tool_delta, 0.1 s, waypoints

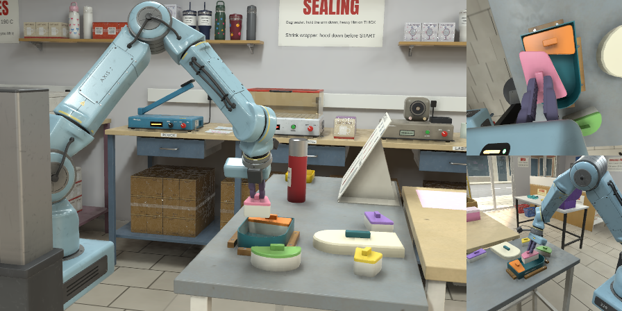R 69 290 1365, 10 90 42, 97 0 -24, 11. Camera 410, 0 15 99, 100 -2 0

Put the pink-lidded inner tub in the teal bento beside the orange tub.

R496496499500500501489
